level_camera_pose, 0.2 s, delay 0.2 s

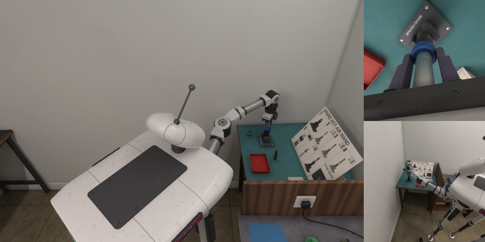R 443 1025 1174, 0 100 0, 65 0 76, 39. Base. Camera 1154, -7 62 78, 99 11 0
R611756544500600500565500576039 B500500500

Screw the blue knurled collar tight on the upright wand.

R610756544500600500600500494030
